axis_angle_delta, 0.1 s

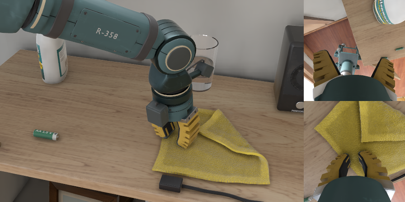R 681 -507 818, 17 2 -99, 9 -100 0, 22. L 546 -27 1000, 0 0 -100, 0 -100 0, 87. Camera 198 -884 1292, 62 56 -55, 67 -74 1

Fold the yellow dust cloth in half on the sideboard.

right position: 0.1 -0.1 -0.7; rotation: -0.78 -0.56 -0.29 0.1; gripper: 1.9
left position: 0.0 0.0 0.0; gripper: 8.7
